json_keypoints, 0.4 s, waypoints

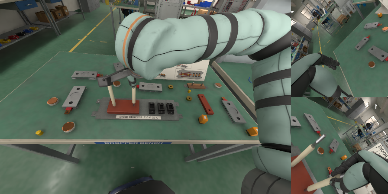R 490 -79 163, 9 -8 -99, 100 0 9, 5, tips 13 29 104, 20 43 106, 5 49 106. L 467 373 323, 0 0 -100, -98 20 0, 81, tips 13 10 103, 18 -89 104, 3 -90 105. Base. Camera 236 -26 395, 60 -26 -76, -29 -95 9
{"right": {"points": [479.3, -69.3, 282.3, 477.3, -78.5, 162.0, 501.8, -78.7, 164.1], "thumb": [12.9, 29.2, 104.4], "index": [19.6, 43.4, 106.0], "middle": [4.9, 49.2, 106.4]}, "left": {"points": [466.7, 372.8, 442.5, 417.7, 382.9, 322.4, 516.3, 362.6, 322.6], "thumb": [12.7, 10.3, 103.3], "index": [17.8, -89.0, 104.3], "middle": [3.4, -89.5, 105.2]}, "base": [0.0, 0.0, 0.000]}

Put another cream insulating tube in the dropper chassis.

{"right": {"points": [478.8, -70.3, 257.9, 479.0, -79.6, 137.8, 498.9, -79.7, 139.5], "thumb": [13.5, 36.1, 102.0], "index": [20.0, 43.4, 105.1], "middle": [4.8, 45.1, 104.8]}, "left": {"points": [466.2, 372.8, 442.6, 417.3, 383.0, 322.5, 515.8, 362.7, 322.8]}}
